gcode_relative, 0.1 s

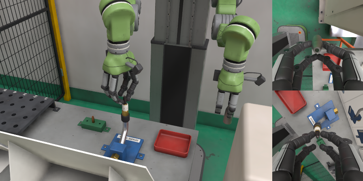R 542 -56 189, 0 0 -100, 87 -49 0, 10, tips 18 -12 147, 18 14 147, -18 12 147, -18 -12 147. L 429 246 126, 0 0 -100, 100 0 0, 19, tips 17 16 145, 18 -19 145, -18 -4 145, -18 5 145. Base. Camera 1146 204 627, -80 -28 -54, -33 95 -1

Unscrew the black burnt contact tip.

T1 G91 G1 X0.0 Y0.0 Z0.0 A0.0 B0.0 C0.0 S10.3
T1 M100 (thumb) 0.0 -1.7 0.5
T1 M100 (middle) 0.0 -1.5 0.3
T1 M100 (ring) 0.0 1.5 0.3
T2 G91 G1 X0.0 Y0.0 Z0.0 A0.0 B0.0 C0.0 S4.0
